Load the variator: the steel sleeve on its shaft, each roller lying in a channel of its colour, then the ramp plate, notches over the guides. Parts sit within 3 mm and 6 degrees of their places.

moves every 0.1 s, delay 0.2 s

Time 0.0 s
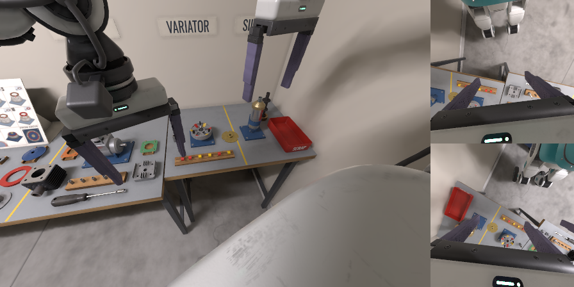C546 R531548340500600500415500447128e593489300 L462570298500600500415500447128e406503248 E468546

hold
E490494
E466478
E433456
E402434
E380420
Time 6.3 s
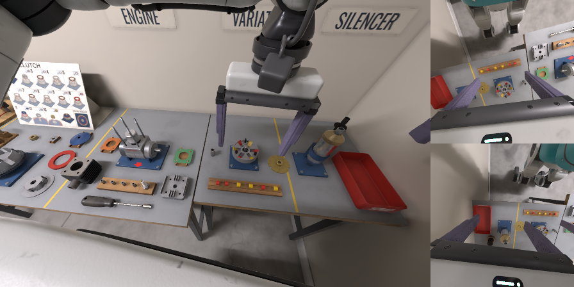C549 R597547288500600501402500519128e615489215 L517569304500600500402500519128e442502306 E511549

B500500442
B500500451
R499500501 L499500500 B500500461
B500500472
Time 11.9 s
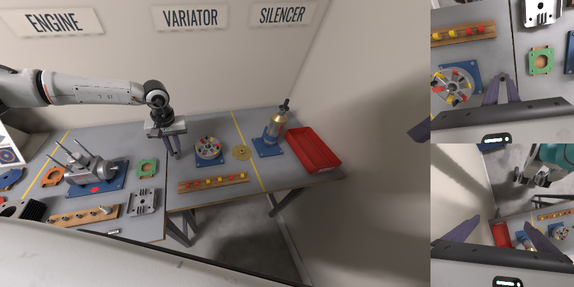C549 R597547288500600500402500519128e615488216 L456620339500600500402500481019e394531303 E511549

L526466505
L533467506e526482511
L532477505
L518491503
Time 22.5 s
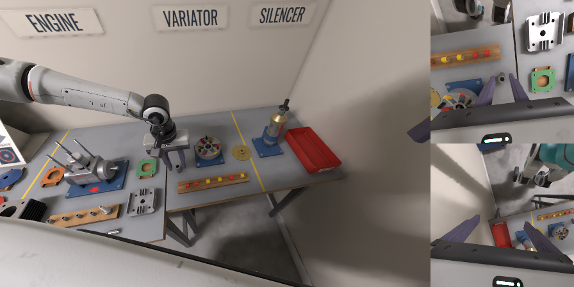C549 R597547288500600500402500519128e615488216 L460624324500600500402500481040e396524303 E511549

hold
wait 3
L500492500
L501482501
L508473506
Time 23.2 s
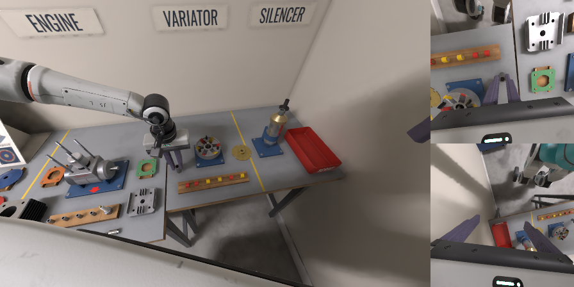C549 R597547288500600500402500519128e615488216 L460624324500600500402500481019e396524303 E511549

L516468511
L524466517
L530467521
L536475525e535488513
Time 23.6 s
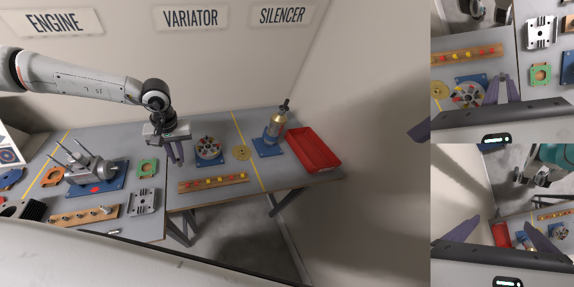C549 R597547288500600500402500519128e615488216 L463614326500600500402500481019e398520302 E511549

L539485527e539494514
L537493526e538500513
L530498522
L522501516
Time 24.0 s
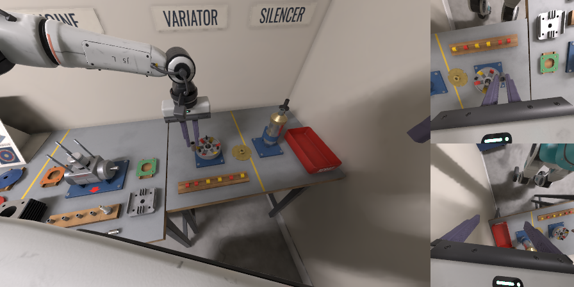C549 R597547288500600500402500519128e615488216 L478602337499600500402499481019e412515308 E511549

L515502510
L507501506
L502500502
hold
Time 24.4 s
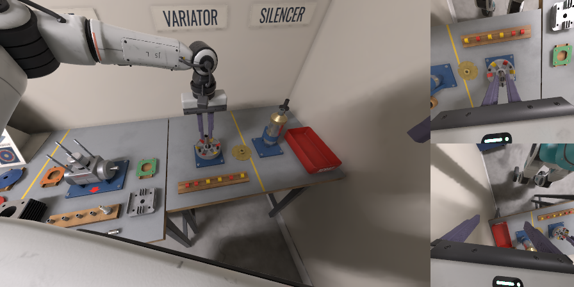C549 R597547288500600500402500519128e615488216 L489602344499600500402499481019e424517312 E511549

hold
L499502500
L499505499
L499507499
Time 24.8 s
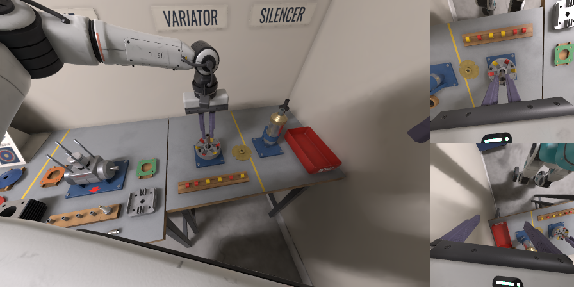C549 R597547288500600500402500519128e615488216 L489603345500600500402500481019e424517312 E511549

L500509500
L500515500
L500521500
L500522500
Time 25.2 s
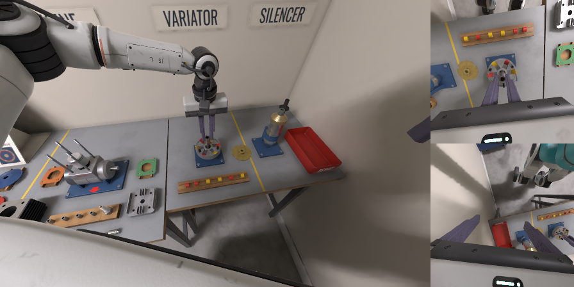C549 R597547288500600500402500519128e615488216 L489607345500600500402500481019e425520312 E511549

L500520500
L500515500
L500510500500500500510
L500505500500500500507
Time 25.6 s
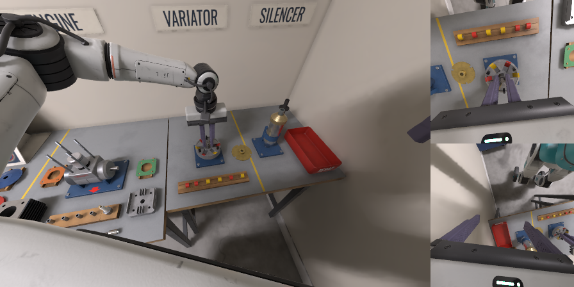C549 R597547288500600500402500519128e615488216 L489615345500600500402500481019e425523313 E511549

hold
hold
hold
hold
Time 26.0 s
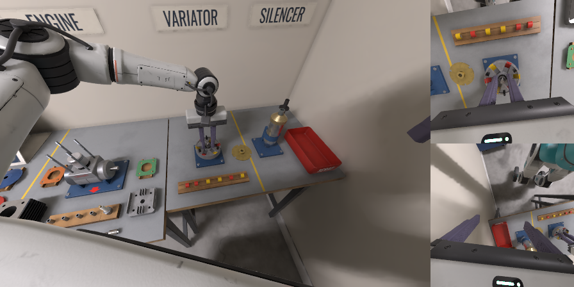C549 R597547288500600500402500519128e615488216 L489617345500600500402500481026e426525314 E511549

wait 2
L500491500
L499483498500500500496
L495483489e490486495
L491488479e485486494
L486493468e478488492
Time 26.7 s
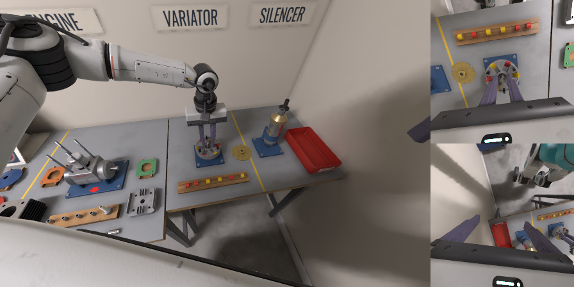C549 R597547288500600500402500519128e615488216 L489613344500600500402500481026e423521312 E511549

L482499460e475490491
L480505456e475493491
L481509456e477497492
L481513457e480501493
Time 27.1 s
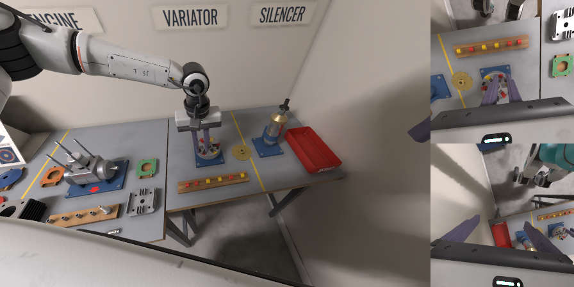C549 R597546288500600500402500519128e615488216 L483610331500600501402500481022e416517310 E511549

L482514459e482501493
L484516465e488503496
L489517473e493506499
L494516485e499507502
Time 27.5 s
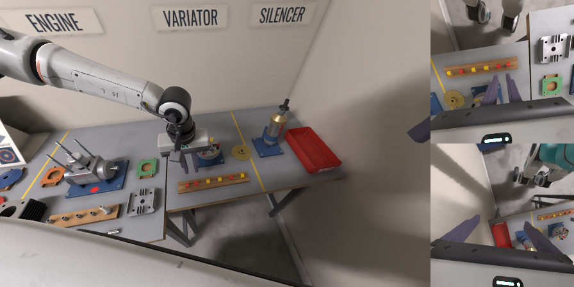C549 R597547288500600500402500519128e615488216 L475615313500600501402500481022e407517306 E511549

L498513495
L500507500
hold
hold
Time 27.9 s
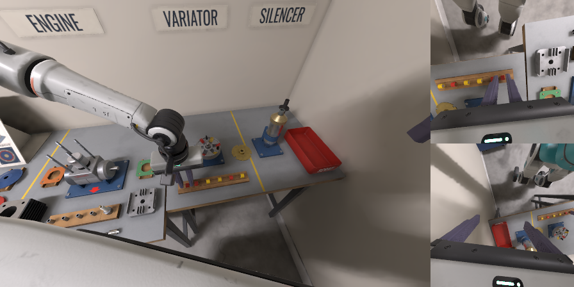C549 R597547288500600500402500519128e615488216 L472623305500600500402500481022e406520307 E511549

hold
L499505499
L499509499
L499509499500501500500
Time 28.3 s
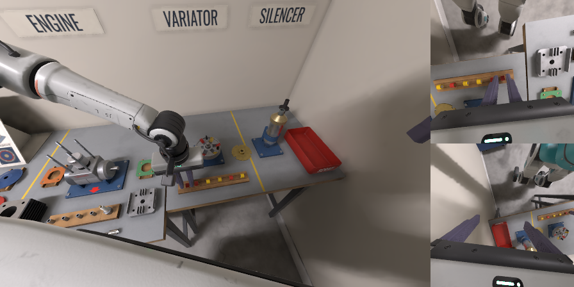C549 R597547288500600500402500519128e615488216 L472623305500600500402500481022e406520307 E511549

L500507500
L500504500
hold
hold
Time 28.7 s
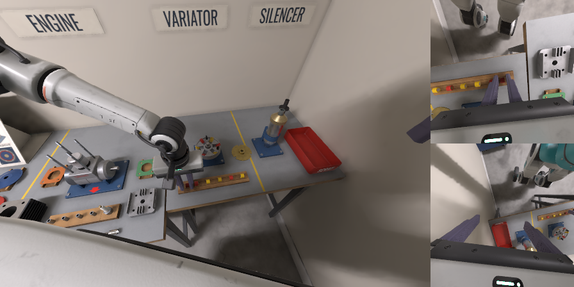C549 R597547288500600500402500519128e615488216 L472626305500600500402500482022e406522307 E511549

L500500500500500500486
hold
hold
hold
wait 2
